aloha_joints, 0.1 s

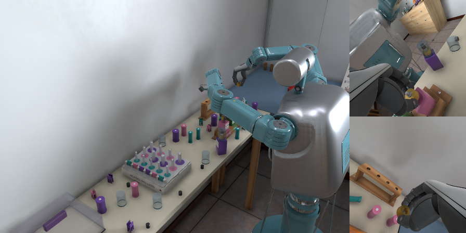R joints 138 63 -111 118 74 -76 66, 542 -298 992, 0 0 -100, 98 -17 0, 19, tips 15 29 124, 24 63 125, 6 63 125. L joints 110 -8 -95 49 126 -116 -131, 475 -10 924, 0 0 -100, 97 -25 0, 19, tips 15 -29 124, 24 -63 125, 6 -62 125. Torso joints 189. Base. Camera -222 1298 1784, 53 -68 -50, -79 -61 -2
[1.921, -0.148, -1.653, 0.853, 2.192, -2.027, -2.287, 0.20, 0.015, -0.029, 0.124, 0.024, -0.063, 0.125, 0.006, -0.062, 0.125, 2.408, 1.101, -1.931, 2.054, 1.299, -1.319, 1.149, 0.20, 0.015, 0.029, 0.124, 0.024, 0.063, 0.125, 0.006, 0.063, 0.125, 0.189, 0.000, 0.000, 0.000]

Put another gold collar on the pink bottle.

[1.919, -0.145, -1.653, 0.855, 2.193, -2.022, -2.279, 0.06, 0.015, -0.028, 0.124, 0.024, -0.064, 0.125, 0.006, -0.063, 0.125, 2.408, 1.100, -1.931, 2.053, 1.299, -1.318, 1.149, 0.04, 0.017, 0.052, 0.117, 0.022, 0.052, 0.121, 0.005, 0.051, 0.120, 0.189, 0.000, 0.000, 0.000]
